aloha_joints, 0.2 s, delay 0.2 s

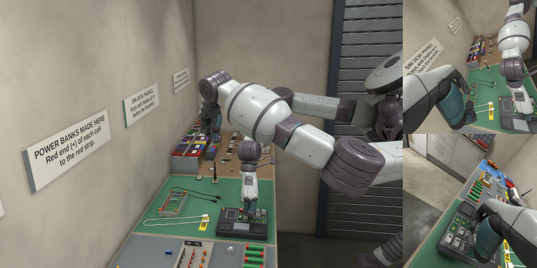R joints 127 18 -109 97 103 -43 -15, 660 165 48, 1 -12 -99, 5 99 -12, 8, tips 24 38 133, 26 78 136, 9 54 91. L joints 133 50 -80 82 112 -78 -25, 800 248 383, 0 0 -100, -50 87 0, 10, tips 24 -37 133, 26 -80 136, 9 -55 93. Torso joints 413. Base. Camera 599 1330 773, 20 -93 -31, -98 -20 -4
[2.327, 0.875, -1.405, 1.428, 1.961, -1.358, -0.437, 0.08, 0.024, -0.037, 0.133, 0.026, -0.080, 0.136, 0.009, -0.055, 0.093, 2.222, 0.314, -1.899, 1.687, 1.798, -0.759, -0.260, 0.07, 0.024, 0.038, 0.133, 0.026, 0.078, 0.136, 0.009, 0.054, 0.091, 0.413, 0.000, 0.000, 0.000]

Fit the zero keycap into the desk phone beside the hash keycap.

[2.324, 0.875, -1.405, 1.427, 1.962, -1.357, -0.440, 0.08, 0.024, -0.037, 0.133, 0.026, -0.080, 0.135, 0.009, -0.054, 0.092, 2.251, 0.205, -1.917, 1.589, 1.763, -0.702, -0.053, 0.07, 0.024, 0.038, 0.134, 0.026, 0.078, 0.136, 0.009, 0.055, 0.093, 0.414, 0.000, 0.000, 0.000]
